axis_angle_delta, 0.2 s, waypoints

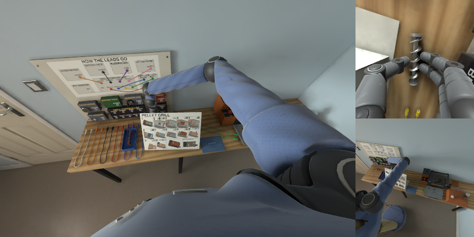R 783 4 -6, -1 0 -100, 100 0 -1, 22, tips 0 -23 177, 15 22 178, -15 22 179. Base. Head -14 52. Camera 132 -23 851, 60 -15 -79, -25 -97 0

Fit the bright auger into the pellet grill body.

position: 0.0 0.0 0.0; gripper: 0.4; thumb: 0.0 2.8 -1.4; index: 0.0 -2.1 -0.9; middle: 0.0 -2.2 -1.0
base: 0.0 0.0 0.0
